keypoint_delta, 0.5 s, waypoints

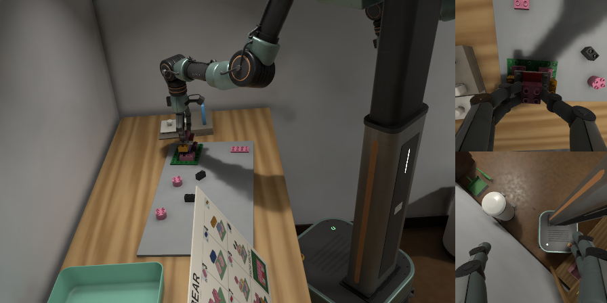R 546 636 1433, 27 94 -21, -69 3 -72, 126, tips 0 -75 146, 12 74 147, -12 74 147. L -201 734 1280, 0 100 0, -10 0 -99, 25, tips 0 22 144, 12 -21 146, -12 -21 146. Base. Camera 839, -4 54 84, 100 7 0

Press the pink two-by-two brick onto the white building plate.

R499500500 L500509499501500515498500485t500476489i500521492m500521492 B500500500
